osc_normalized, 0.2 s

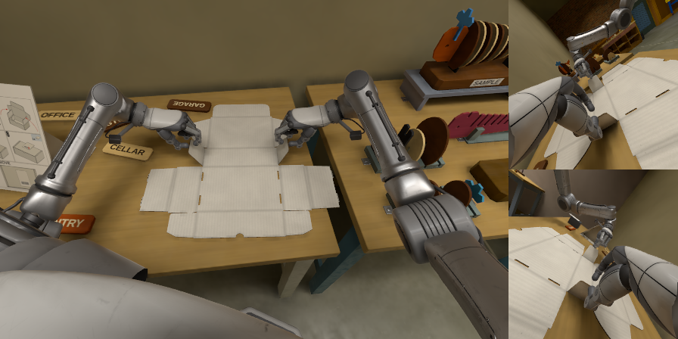R 623 130 67, -14 36 -92, -34 86 38, 4, tips 18 38 120, 18 70 124, 7 47 80, -11 43 72. L 511 388 68, 16 -34 -93, -40 83 -38, 3, tips 18 -39 119, 18 -69 124, 7 -47 80, -11 -43 71. Base. Head 22 54. Camera 121 29 626, 55 22 -81, 38 -93 0

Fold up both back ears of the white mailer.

[-0.043, 0.107, 0.041, -0.019, -0.011, 0.007, 0.97, -0.001, -0.007, 0.005, 0.000, 0.000, 0.000, 0.000, 0.000, 0.000, 0.000, 0.000, 0.000, 0.048, -0.109, 0.036, 0.000, 0.000, 0.000, 0.96, -0.004, 0.004, 0.009, 0.000, 0.000, 0.000, 0.000, 0.000, 0.000, 0.000, 0.000, 0.000, 0.000, 0.000, 0.000, 0.000, 0.000]
